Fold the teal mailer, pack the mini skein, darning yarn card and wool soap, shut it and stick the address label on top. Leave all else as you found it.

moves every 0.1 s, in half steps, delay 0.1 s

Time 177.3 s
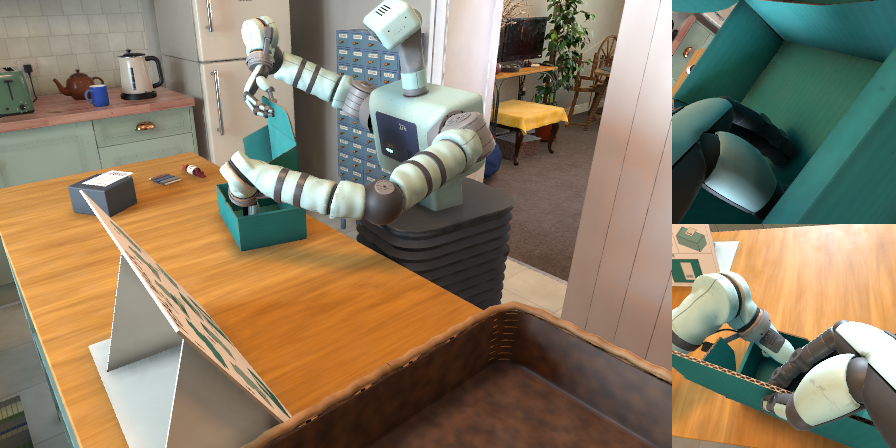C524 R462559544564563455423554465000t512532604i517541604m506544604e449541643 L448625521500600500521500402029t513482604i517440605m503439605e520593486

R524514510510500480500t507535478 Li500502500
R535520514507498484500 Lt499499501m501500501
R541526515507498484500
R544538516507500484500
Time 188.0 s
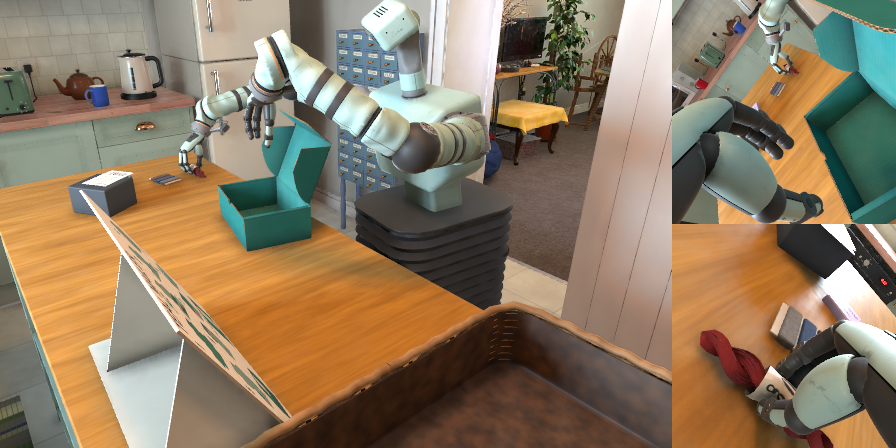C524 R385624636505600495426500433009t513528604i517550605m504550605e462569691 L460564503492599507554510417044t513489605i518433605m504432605e535561472

hold
R502490502t501506498i500496499
R504466501t500503499i500497499m500498499
R506442497500498500500t500502500i500498500
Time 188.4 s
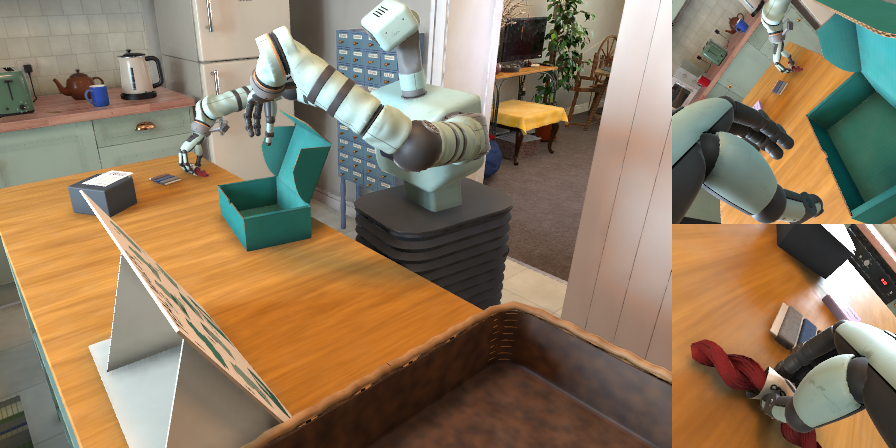C524 R384624636505600495426500433004t513532603i518548605m504549605e462569691 L461563503493600507555510417044t513489605i518433605m504432605e535560472

R513430483500494500500t500501500i499499500
R522432465500490500500t500501500m500499500
R534448443500484500500
R546466422500478500500t500501500i500499500
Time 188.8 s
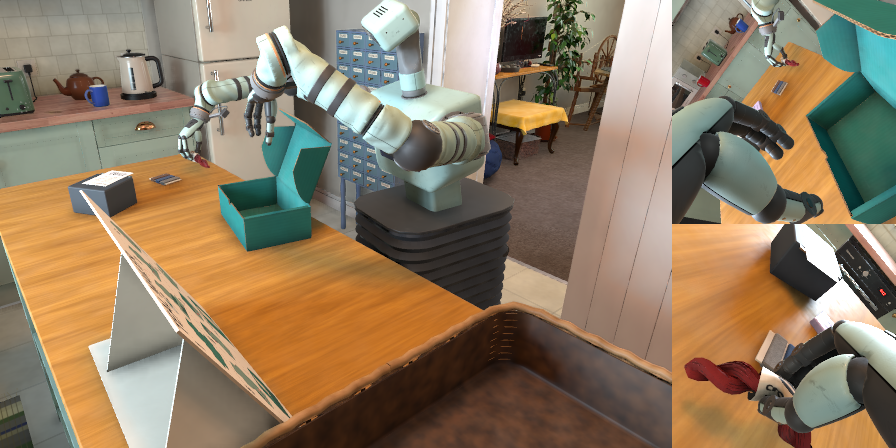C524 R387611632505600495429500430007t513529604i518548605m504548605e463565691 L461563503492600506555510417044t513489605i518433605m504432605e535560472

R553474413500476500500
R553474413500476500500
R553474415500474500500
R553474415498474500500e473506466
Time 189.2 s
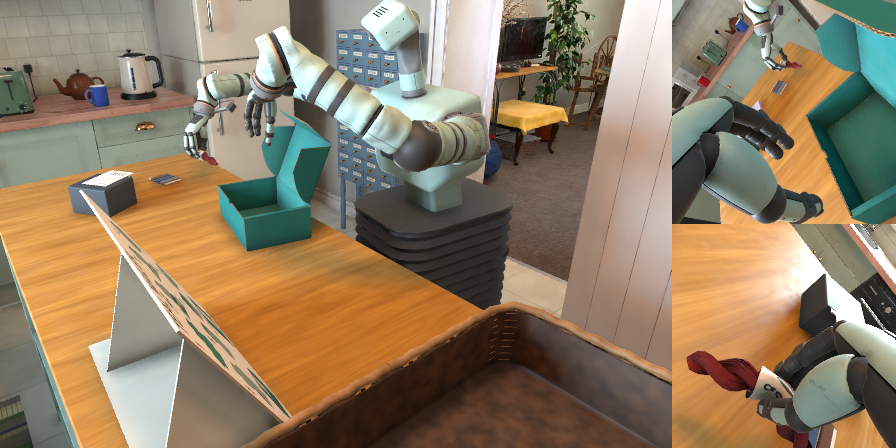C524 R397605614505600497442500418008t513528605i518549606m504549605e459565687 L461563503493600507555510417044t513489605i518433605m504432605e535560472

R551474415498476498500e470502459
R553474415500476498500
R553478413500476500500
R551476413498476500500i500499500 L502496500
